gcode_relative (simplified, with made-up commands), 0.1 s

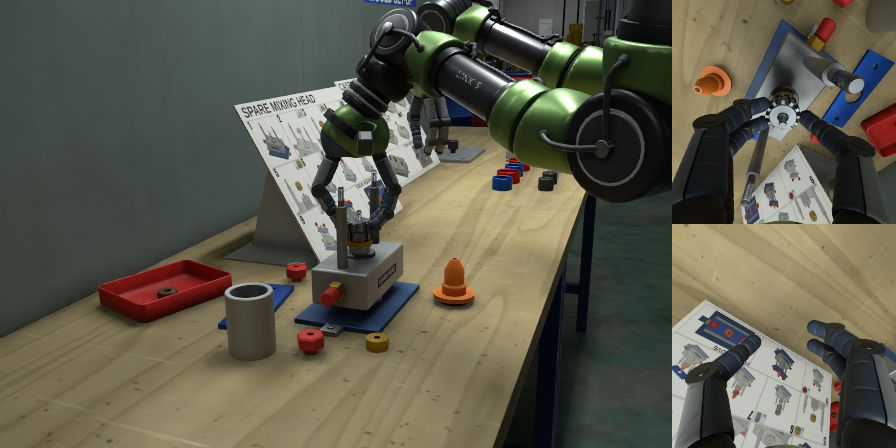R 615 -184 173, 0 0 -100, -86 52 0, 51, tips 0 -35 146, 12 33 147, -12 33 147. L 483 175 128, -1 -1 -100, 72 69 -2, 31, tips 0 25 145, 12 -24 147, -12 -23 146. Base. Camera -89 862 365, 64 -72 -26, -75 -66 -3

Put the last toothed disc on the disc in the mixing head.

T1 G91 G1 X0.0 Y0.0 Z0.0 A0.0 B0.0 C0.0 S51.4
T2 G91 G1 X0.0 Y0.0 Z0.0 A0.0 B0.0 C0.0 S36.2
T2 M100 (thumb) 0.0 2.1 0.3
T2 M100 (index) 0.0 -1.9 0.2
T2 M100 (middle) 0.0 -2.0 0.2
